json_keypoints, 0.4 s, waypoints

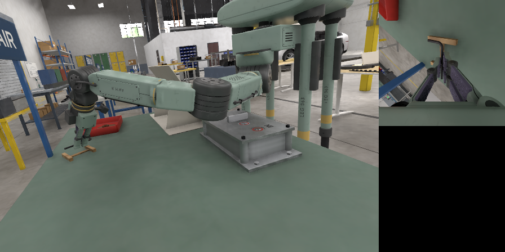R 812 -323 912, 16 -50 -85, -9 85 -52, 4. Base. Camera 949 458 1139, -60 -74 -30, -75 65 -12
{"arm": {"points": [792.3, -262.3, 1013.5, 812.8, -333.1, 918.0, 810.6, -312.7, 905.5]}, "base": [0.0, 0.0, 0.000]}

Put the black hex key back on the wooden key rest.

{"arm": {"points": [791.3, -261.3, 1014.8, 811.8, -330.6, 918.5, 809.9, -313.7, 908.0]}, "base": [5.1, -9.0, 0.000]}
